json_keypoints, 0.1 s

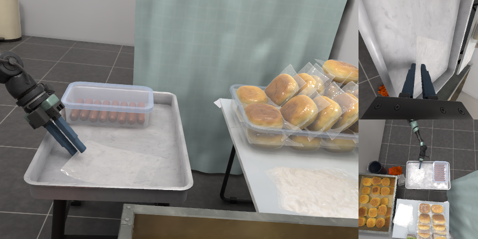R 252 32 382, 65 -10 -75, 74 -11 66, 14. Camera 425 -703 845, 8 90 -44, 99 -3 11
{"arm": {"points": [174.1, 44.2, 471.7, 239.8, 33.9, 370.4, 264.8, 30.1, 392.6]}}

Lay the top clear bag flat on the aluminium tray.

{"arm": {"points": [160.1, 46.8, 487.1, 223.0, 37.3, 384.0, 248.5, 33.3, 405.5]}}
